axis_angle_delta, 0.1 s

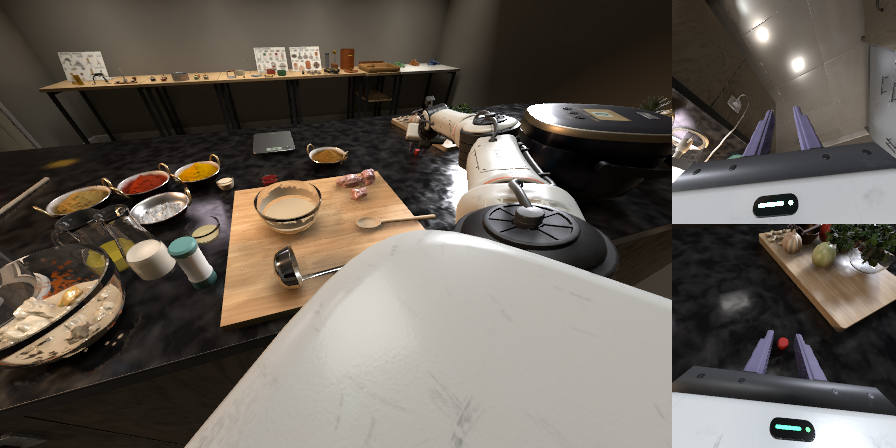R 301 -990 28, 24 -70 -67, -95 -33 0, 38. L 348 393 194, 30 17 -94, -49 87 1, 36. Base. Head -58 42. Camera 114 -71 409, 39 -63 -67, -85 -53 0

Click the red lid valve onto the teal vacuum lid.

right position: 0.0 0.0 0.0; gripper: 0.1
left position: 0.0 0.0 0.0
base: 0.0 0.0 0.0
head: 0.2 0.0
